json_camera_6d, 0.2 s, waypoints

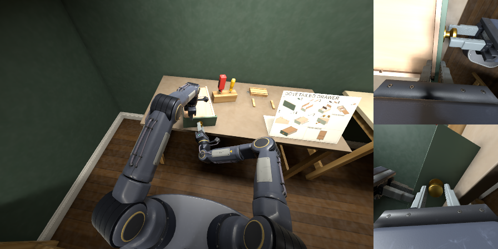R 92 10 934, -8 -77 63, 50 51 70, 39. L 27 -47 916, -1 63 78, 8 77 -63, 18. Base. Camera 1582, 0 -63 -78
{"right": {"position": [0.092, 0.010, 0.934], "rotation": [0.863, -0.370, -0.343, 0.498, 0.514, 0.698], "gripper": 0.039}, "left": {"position": [0.027, -0.047, 0.916], "rotation": [0.997, -0.061, 0.056, 0.083, 0.775, -0.627], "gripper": 0.018}, "base": [0.000, 0.000, 0.000]}

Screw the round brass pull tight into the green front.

{"right": {"position": [0.093, 0.010, 0.934], "rotation": [0.490, -0.580, -0.651, 0.868, 0.256, 0.425], "gripper": 0.039}, "left": {"position": [0.027, -0.047, 0.916], "rotation": [0.997, -0.060, 0.055, 0.081, 0.773, -0.629], "gripper": 0.000}, "base": [0.000, 0.000, 0.000]}
